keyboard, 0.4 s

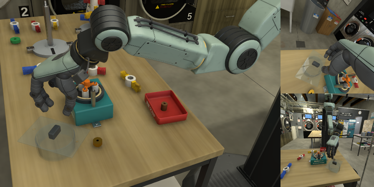R -173 443 525, -3 100 2, -95 -4 32, 35, tips 19 29 149, 31 83 150, 8 83 150, -13 48 79. Camera 567, 5 59 80, 100 -8 0

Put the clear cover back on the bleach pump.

> a7 f9 s18 q2
